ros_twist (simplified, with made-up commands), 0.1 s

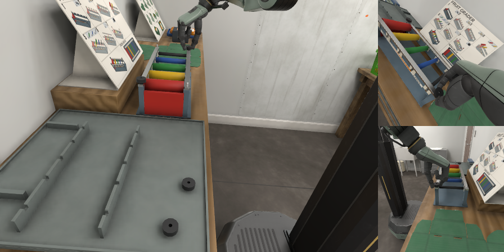R 466 -536 992, 0 0 -100, 94 34 0, 11, tips 13 34 150, 25 75 151, 9 53 85, -13 49 75. Base. Camera 485 516 1268, -4 -83 -55, -100 0 8

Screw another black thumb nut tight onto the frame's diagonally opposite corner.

twist: {linear: {x: 0.000, y: 0.000, z: 0.000}, angular: {x: 0.00, y: 0.00, z: 0.00}}
gripper: {position: 0.000}
thumb: {thumb_x: -0.017, thumb_y: -0.078, thumb_z: 0.016}
index: {index_x: -0.014, index_y: 0.074, index_z: 0.016}
middle: {middle_x: 0.000, middle_y: 0.000, middle_z: 0.000}
ring: {ring_x: 0.000, ring_y: 0.000, ring_z: 0.000}
cmd_vel: {linear: {x: 0.000, y: 0.000}, angular: {z: 0.00}}
